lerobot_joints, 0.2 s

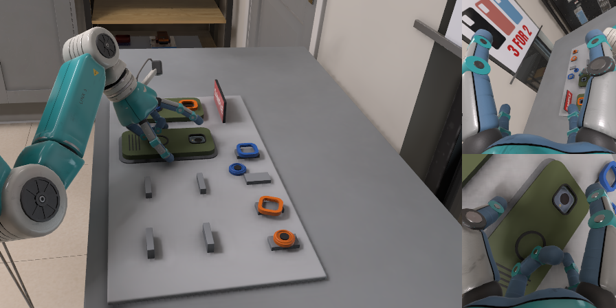R joints 37 5 -43 98 -2 -103 152, 488 -64 24, 55 -12 -83, -20 -98 1, 98, tips 0 -56 123, 73 0 123, 0 56 123, 17 0 79. L joints 36 50 7 105 -62 67 -121, 469 240 394, 29 -95 -7, -96 -29 4, 126, tips 0 73 123, 73 0 123, 0 -73 123, -73 0 123. Torso joints 461. Base. Camera 277 -808 511, 35 75 -55, 92 -39 6
{"right_j1.pos": 37.1, "right_j2.pos": 5.2, "right_j3.pos": -42.5, "right_j4.pos": 98.2, "right_j5.pos": -2.0, "right_j6.pos": -103.3, "right_j7.pos": 151.5, "right_grip.pos": 78, "right_thumb_x.pos": 0.0, "right_thumb_y.pos": -56.1, "right_thumb_z.pos": 123.2, "right_index_x.pos": 72.9, "right_index_y.pos": 0.0, "right_index_z.pos": 122.9, "right_middle_x.pos": 0.0, "right_middle_y.pos": 55.8, "right_middle_z.pos": 122.9, "right_ring_x.pos": 17.2, "right_ring_y.pos": 0.0, "right_ring_z.pos": 79.0, "left_j1.pos": 36.2, "left_j2.pos": 50.5, "left_j3.pos": 7.2, "left_j4.pos": 105.4, "left_j5.pos": -62.2, "left_j6.pos": 66.9, "left_j7.pos": -121.5, "left_grip.pos": 100, "left_thumb_x.pos": 0.0, "left_thumb_y.pos": 72.7, "left_thumb_z.pos": 123.1, "left_index_x.pos": 72.8, "left_index_y.pos": 0.0, "left_index_z.pos": 123.1, "left_middle_x.pos": 0.0, "left_middle_y.pos": -72.8, "left_middle_z.pos": 123.1, "left_ring_x.pos": -72.8, "left_ring_y.pos": 0.0, "left_ring_z.pos": 123.1, "t1.pos": 460.9, "forward.pos": 0.0, "left.pos": 0.0, "turn_left.pos": 0.0}

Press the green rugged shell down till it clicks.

{"right_j1.pos": 37.8, "right_j2.pos": 5.0, "right_j3.pos": -41.5, "right_j4.pos": 98.7, "right_j5.pos": -1.4, "right_j6.pos": -104.2, "right_j7.pos": 151.0, "right_grip.pos": 78, "right_thumb_x.pos": 0.0, "right_thumb_y.pos": -55.9, "right_thumb_z.pos": 123.5, "right_index_x.pos": 72.4, "right_index_y.pos": 0.0, "right_index_z.pos": 123.1, "right_middle_x.pos": 0.0, "right_middle_y.pos": 55.9, "right_middle_z.pos": 122.8, "right_ring_x.pos": 17.2, "right_ring_y.pos": 0.0, "right_ring_z.pos": 78.8, "left_j1.pos": 36.2, "left_j2.pos": 50.5, "left_j3.pos": 7.2, "left_j4.pos": 105.4, "left_j5.pos": -62.2, "left_j6.pos": 66.9, "left_j7.pos": -121.5, "left_grip.pos": 100, "left_thumb_x.pos": 0.0, "left_thumb_y.pos": 72.7, "left_thumb_z.pos": 123.1, "left_index_x.pos": 72.8, "left_index_y.pos": 0.0, "left_index_z.pos": 123.1, "left_middle_x.pos": 0.0, "left_middle_y.pos": -72.8, "left_middle_z.pos": 123.1, "left_ring_x.pos": -72.8, "left_ring_y.pos": 0.0, "left_ring_z.pos": 123.1, "t1.pos": 460.9, "forward.pos": 0.0, "left.pos": 0.0, "turn_left.pos": 0.0}
